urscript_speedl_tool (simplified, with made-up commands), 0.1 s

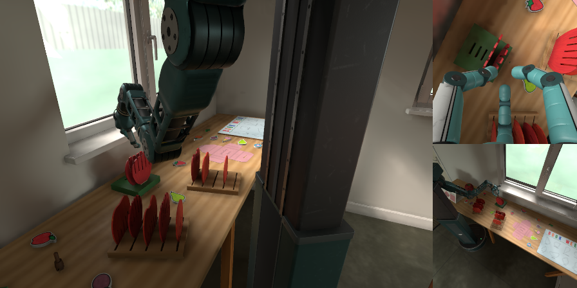R -313 364 907, 13 92 36, 93 1 -36, 25, tips 0 -21 152, 18 10 152, -18 11 152. Base. Camera 1353, 0 38 92, 100 -1 0

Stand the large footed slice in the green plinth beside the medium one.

speedl(in_tool([0.108, 0.188, 0.005, 0.12, 0.10, -0.12]), a=5)
rq_move(210)
set_thumb([0.000, 0.000, 0.000])
set_index([0.000, 0.000, 0.000])
set_middle([0.000, 0.000, 0.000])
set_base([0.000, 0.000, 0.00])
